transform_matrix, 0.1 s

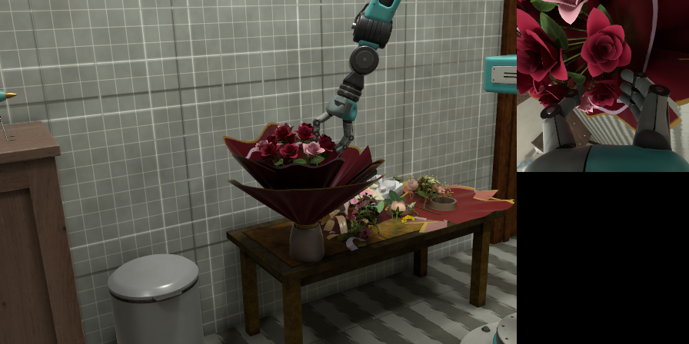R 343 499 337, 14 42 -90, -38 -82 -44, 49, tips 0 -33 122, 19 30 123, 0 31 124, -19 30 123. Camera -714 1235 604, 86 -43 -25, -46 -89 -6
matrix: 0.914 -0.380 0.140 0.343 -0.403 -0.815 0.416 0.499 -0.044 -0.437 -0.898 0.337; gripper: 0.049; thumb: 0.000 -0.033 0.122; index: 0.019 0.030 0.123; middle: 0.000 0.031 0.124; ring: -0.019 0.030 0.123

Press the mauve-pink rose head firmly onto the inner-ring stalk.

matrix: 0.914 -0.380 0.141 0.344 -0.403 -0.815 0.416 0.497 -0.044 -0.437 -0.898 0.337; thumb: 0.000 -0.032 0.122; index: 0.019 0.031 0.123
